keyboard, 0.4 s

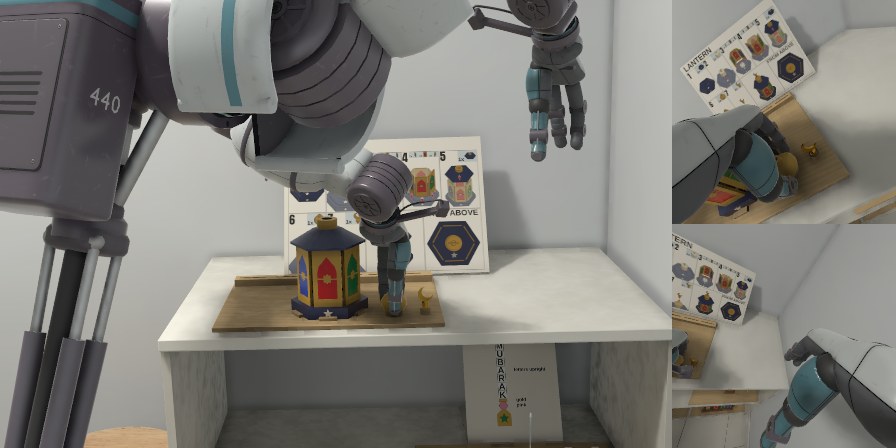R 315 185 1347, 0 100 0, 49 0 87, 119, tips 21 -14 152, 30 130 154, 6 130 154. L 85 472 1537, 0 100 4, -3 4 -100, 39, tips 22 -25 153, 30 -85 154, 5 -83 155. Base. Camera 513, -1 21 98, 100 4 0

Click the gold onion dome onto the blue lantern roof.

L> r22 x17 thumb 0 -7 -2 index -1 7 -1 middle 1 4 -1
